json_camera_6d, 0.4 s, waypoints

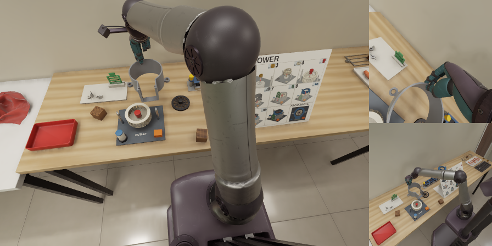R -179 -257 686, 2 59 81, -35 -75 56, 0, tips 15 42 124, 24 51 126, 6 53 124, -10 42 56, -22 42 51. Base. Camera 646, 0 -52 -86
{"arm": {"position": [-0.179, -0.257, 0.686], "rotation": [-0.936, 0.298, -0.190, -0.353, -0.753, 0.555], "gripper": 0.000, "thumb": [0.015, 0.042, 0.124], "index": [0.024, 0.051, 0.126], "middle": [0.006, 0.053, 0.124], "ring": [-0.010, 0.042, 0.056], "little": [-0.022, 0.042, 0.051]}, "base": [0.000, 0.000, 0.000]}

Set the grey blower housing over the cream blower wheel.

{"arm": {"position": [-0.212, -0.167, 0.637], "rotation": [-0.943, 0.274, -0.188, -0.332, -0.757, 0.563], "gripper": 0.000, "thumb": [0.024, 0.091, 0.087], "index": [0.015, 0.022, 0.108], "middle": [0.004, 0.029, 0.108], "ring": [-0.011, 0.042, 0.056], "little": [-0.021, 0.042, 0.051]}, "base": [0.000, 0.000, 0.000]}
